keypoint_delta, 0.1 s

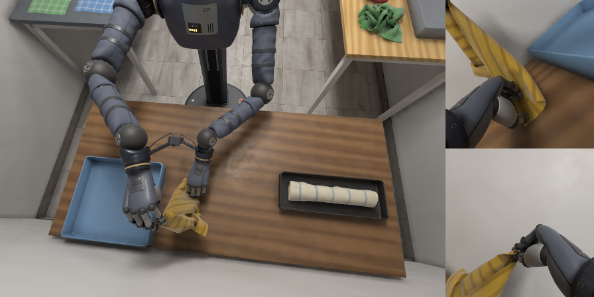R -176 558 -5, 16 75 -64, 18 -66 -73, 0, tips 14 40 125, 25 50 126, 4 51 126, -12 47 122, -28 49 110. L -139 854 123, -9 94 -33, 26 34 90, 35, tips 15 -22 125, 21 -72 125, 4 -72 125, -12 -73 122, -27 -75 109. Base. Camera 877, -3 95 32, 100 3 0

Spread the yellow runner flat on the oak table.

R500500499t504526489i495486493m501493497r500500500l500500500 L499503493505503517504507506t500505500i500500500m500500500r500500500l500499500 B500500500
